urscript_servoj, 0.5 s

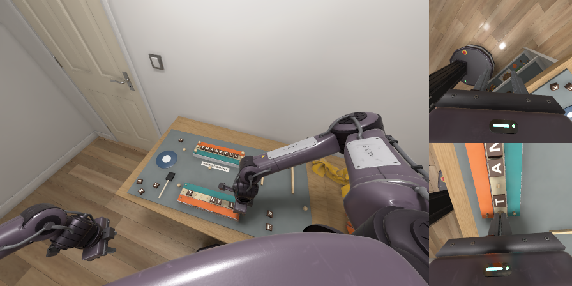R joints 76 45 -122 116 -55 -26 -84, 306 -179 874, 0 -1 -100, 86 -51 1, 4. L joints 60 81 -98 120 -59 -22 39, 292 336 909, -1 1 -100, 99 10 -1, 47. Torso joints 871. Base. Head -14 50. Camera 126 -17 1577, 62 -16 -77, -25 -97 0
servoj([1.3301, 0.7896, -2.1319, 2.0184, -0.9527, -0.4590, -1.4724]) # right
rq_move(246) # right
servoj([1.0491, 1.4175, -1.7145, 2.0922, -1.0236, -0.3831, 0.6790]) # left
rq_move(146) # left
set_torso([0.871])
set_base([0.000, 0.000, 0.0000])
set_head([-0.2505, 0.8733])

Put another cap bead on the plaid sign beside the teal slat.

servoj([1.4208, 0.9271, -2.0773, 2.0752, -1.0435, -0.4048, -1.3605]) # right
rq_move(186) # right
servoj([1.0505, 1.4233, -1.7136, 2.1013, -1.0257, -0.3854, 0.6817]) # left
set_base([0.000, 0.000, 0.0005])
